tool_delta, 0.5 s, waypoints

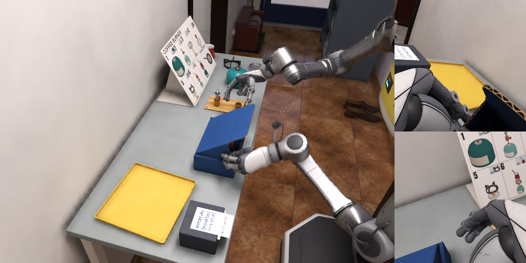R 154 721 1030, -41 71 -57, -67 19 72, 80, tips 11 2 134, 26 99 135, 7 99 135, -11 43 71. L 104 779 772, -64 50 58, 67 0 74, 1, tips 17 -42 134, 27 -61 137, 7 -57 135, -11 -47 60. Base. Camera 875, 0 65 76, 100 0 0

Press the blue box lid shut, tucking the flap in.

R548535526550472482499t500500500i500500500m500500500r500500500 L499501501499500500499t499486495i498509497m500503498r500501500 B500500500
